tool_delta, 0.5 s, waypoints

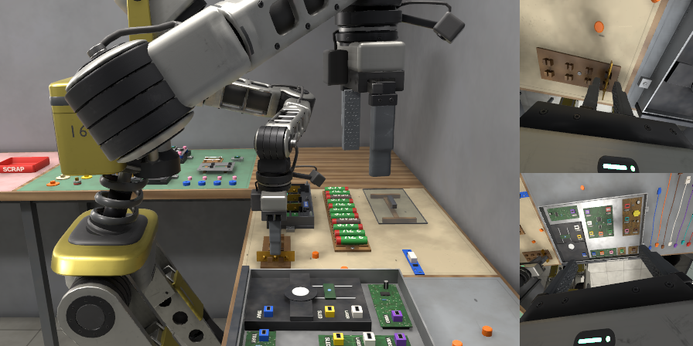R 114 134 548, 0 100 0, 7 0 -100, 110. L 19 407 904, 0 100 1, -6 1 -100, 24. Base. Camera 449, -1 27 96, 100 3 0

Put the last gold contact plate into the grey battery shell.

R500500500 L500500509499501499476 B500500500
